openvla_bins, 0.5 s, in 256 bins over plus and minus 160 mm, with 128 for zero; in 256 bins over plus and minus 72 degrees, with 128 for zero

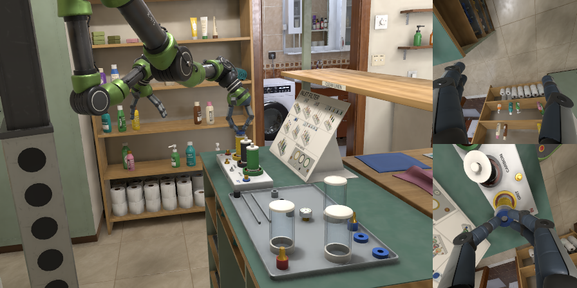R 91 -65 1475, 5 96 26, -97 -1 22, 13, tips 0 -16 145, 12 13 147, -12 16 147. L -295 -125 1648, 16 90 41, -97 6 23, 126, tips 0 75 145, 12 -74 147, -12 -74 147. Base. Camera 1345, -5 -96 -26

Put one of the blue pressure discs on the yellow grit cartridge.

128 131 129 128 128 128 0 128 128 128 128 128 128 128 128 128 128 128 128 128 128 128 255 128 128 128 128 128 128 128 128 128 128 128 128
